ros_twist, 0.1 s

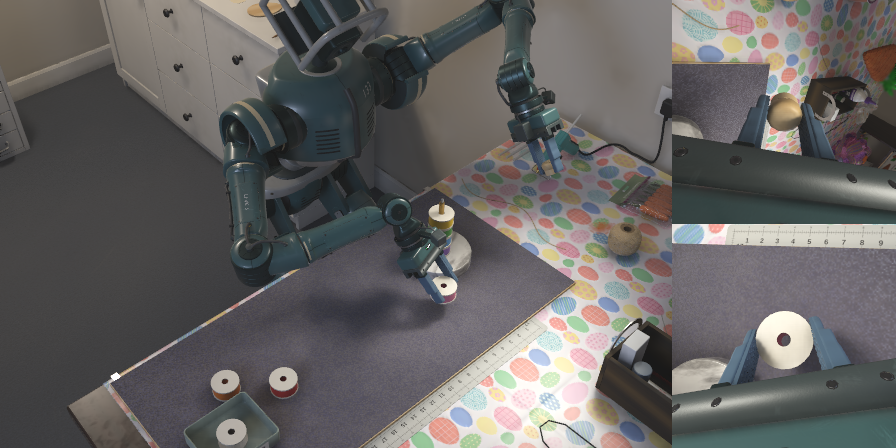R 530 -78 71, 57 20 -80, 32 -95 -1, 54. L 534 220 241, 61 -2 -79, 79 -2 61, 32. Base. Camera 1290 -956 1306, -58 45 -67, 64 77 -3

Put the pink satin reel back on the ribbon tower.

right_twist: {linear: {x: -0.050, y: 0.036, z: 0.213}, angular: {x: 0.01, y: 0.01, z: 0.27}}
right_gripper: {position: 0.048}
left_twist: {linear: {x: 0.000, y: 0.000, z: 0.000}, angular: {x: 0.00, y: 0.00, z: 0.00}}
left_gripper: {position: 0.021}
cmd_vel: {linear: {x: 0.000, y: 0.000}, angular: {z: 0.00}}
